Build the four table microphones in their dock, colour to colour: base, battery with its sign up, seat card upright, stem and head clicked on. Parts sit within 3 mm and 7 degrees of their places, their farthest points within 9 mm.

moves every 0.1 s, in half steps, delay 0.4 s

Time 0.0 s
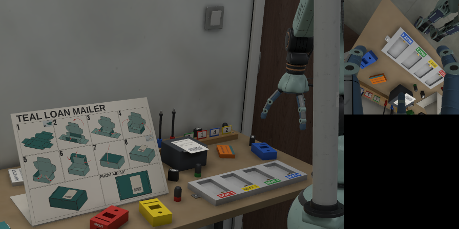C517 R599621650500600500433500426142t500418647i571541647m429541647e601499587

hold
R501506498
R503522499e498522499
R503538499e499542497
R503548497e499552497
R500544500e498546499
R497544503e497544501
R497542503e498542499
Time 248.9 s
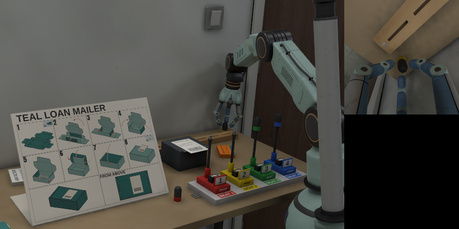C517 R560662754492599507421490560034t500475647i522512647m478513646e585568672

hold
Rt500505500i497498500m504498500
Ri496498500
Rt500505500i496498500m504498500
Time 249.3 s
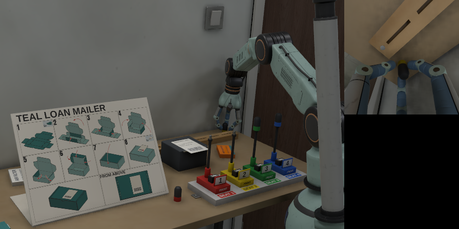C517 R560665754492599507421490560030t500477646i520512646m480511646e585569672

Rt500505500i496498500m504498500
Ri496498500m504498500
Rt500501500i499499500m501499500
Rt500506497i491495495m509495495
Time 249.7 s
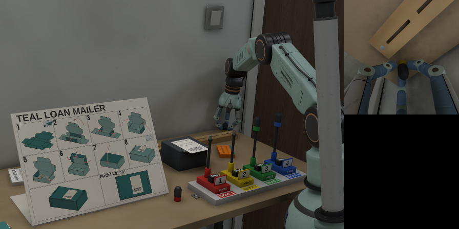C517 R560665754492599507421490560023t500482646i517510646m483510646e585569672

Rt500515491i480488487m520489487
Rt500523486i471484479m529484479
Rt500521487i472485480
R500498500m527485481
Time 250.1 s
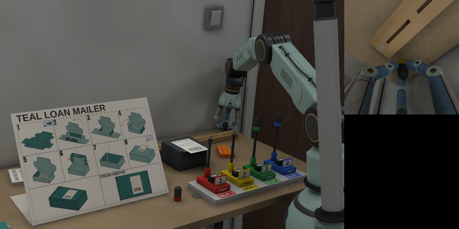C517 R560665754492599507421490560019t500484647i516509647m484509647e585569672

R500486500
R501474498
R500462487
R498452474
R497446451
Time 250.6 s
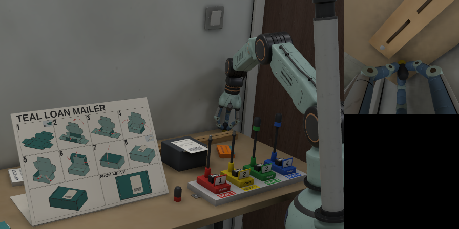C517 R560664754492599507421490560015t500486645i515508645m486508645e585569672

R497446427
R495448414
R495450408499500497500
R494452403
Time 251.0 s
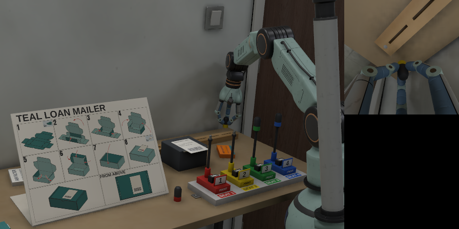C517 R560655750492599507421489560015t500486645i515509645m486508645e585558666

R492454403
R494456403496500499500
R494458403
R495460401
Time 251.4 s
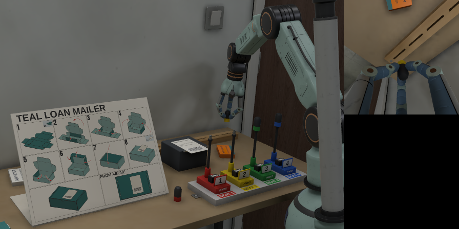C517 R559646734492599508421489560015t500486645i515509645m486508645e585544655

R493460401
R493460401496500499500
R493460401
R492462403
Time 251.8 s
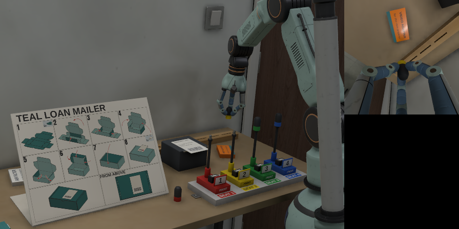C517 R558635710493600507421490560015t500486645i515509645m486508645e587526633

R493462401
R493462399
R493464399496500499500
R493466399
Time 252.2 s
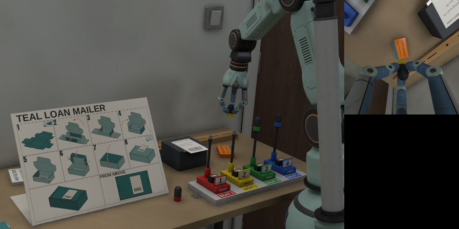C517 R557626688493600506421491560015t500486645i515509645m486508645e592517615

R493466399
R494470397m527486481
R493474399498500499500
R494482410
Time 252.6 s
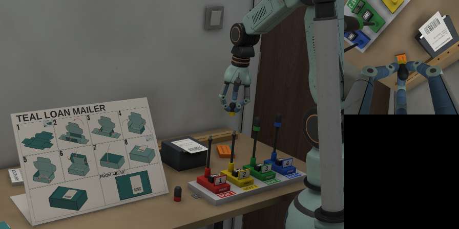C517 R555619665494600505421492560015t500486645i515509645m486508645e601513597

R496492423
R496508448
R496520467
R497528484
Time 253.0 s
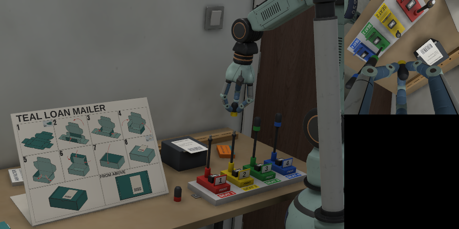C517 R554613643494600505421492560015t500486645i515509645m486508645e615512586

R497530495498500499500
R500518500
R500506500
R500500500
